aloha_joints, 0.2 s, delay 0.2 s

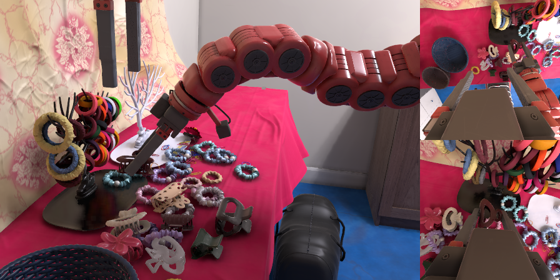R joints -32 10 18 20 21 -26 19, 737 -49 84, 61 6 -79, 10 -99 0, 51. L joints -31 35 15 2 -8 -36 0, 707 77 286, 0 0 -100, 0 -100 0, 80. Torso joints 710. Camera 474 652 439, 17 -91 -38, -98 -19 3
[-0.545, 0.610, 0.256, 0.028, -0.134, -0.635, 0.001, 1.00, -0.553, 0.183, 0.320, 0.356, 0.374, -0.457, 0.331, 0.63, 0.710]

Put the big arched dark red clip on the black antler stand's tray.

[-0.545, 0.610, 0.256, 0.028, -0.135, -0.635, 0.002, 1.00, -0.675, 0.273, 0.272, 0.190, 0.265, -0.331, 0.162, 0.54, 0.710]
